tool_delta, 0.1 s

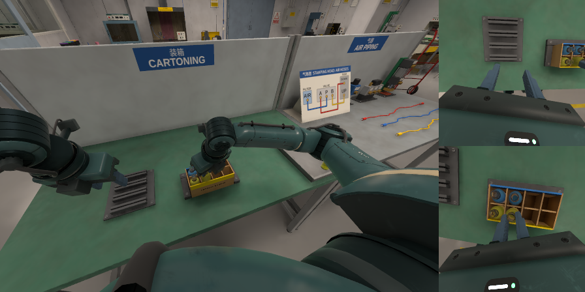R -45 392 318, -22 94 26, 76 0 65, 16. L -274 312 215, -5 94 34, 99 0 15, 50. Base. Head -23 41. Camera 496, 0 66 75, 100 0 0

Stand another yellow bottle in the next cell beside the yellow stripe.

R495500513500500500484 L500500500 B500500500 E500500
